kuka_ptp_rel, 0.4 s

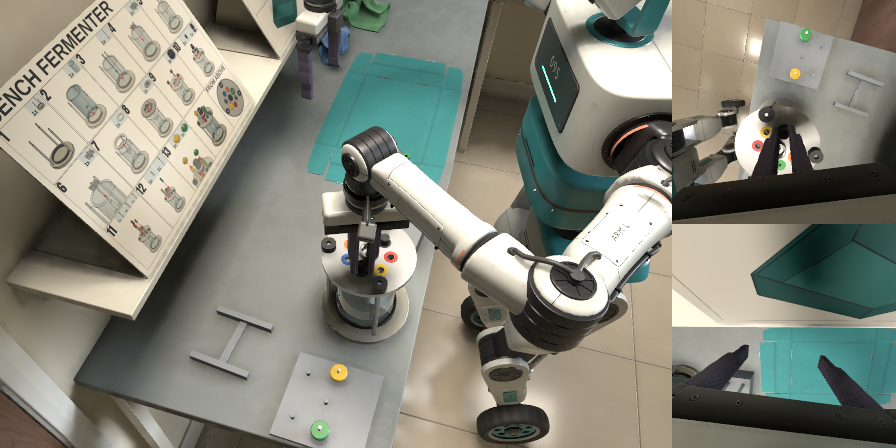R joints 103 37 -97 76 -80 94 -118, 550 -240 232, 0 0 -100, -39 -92 0, 128. L joints 100 50 -95 102 -83 91 -32, 463 244 197, 0 -1 -100, 99 12 0, 16. Torso joints 387. Base. Camera 501 791 973, 1 -63 -77, -100 -2 0

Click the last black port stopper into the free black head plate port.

L: PTP_REL {A1 -0.57, A2 0.07, A3 -0.20, A4 0.14, A5 -0.48, A6 -0.56, A7 0.03}
L: GRIP(7.4)
